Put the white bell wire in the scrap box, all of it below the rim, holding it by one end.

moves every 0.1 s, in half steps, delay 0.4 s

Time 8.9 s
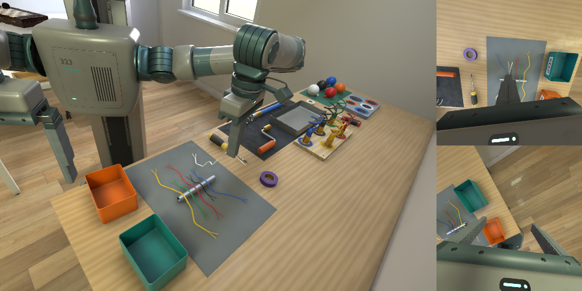C538 R429582316500600500401500485128e349528342 L522592363501600499446500416000e561546436

L467366521e463420489
L455368510e450402488
L437376499500496500500e440394483
L424388492e434398477
L414410487500496500500e436412470
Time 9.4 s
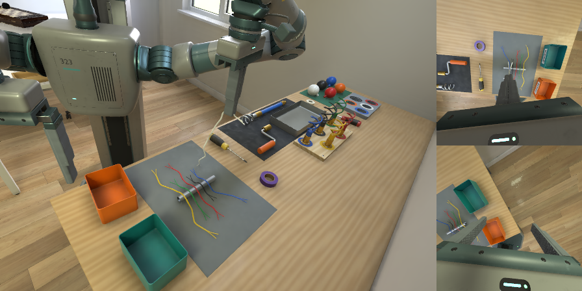C538 R429582316500600500401500486128e349528342 L517567372500600500448500415000e557536437

L406434481e438426463
L394462475500496500500e438436457
L380480471e436442451
L370492467500496500500e432444444
L363496465e427446441
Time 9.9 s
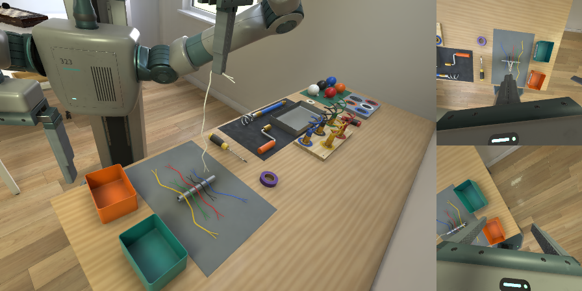C538 R429582316500600500401500486128e349528342 L507545372500600500449500414000e546516434

L361498464e422450439
L361500464499498503500e418452438
L363500465499496503500
L368500468
L384500471
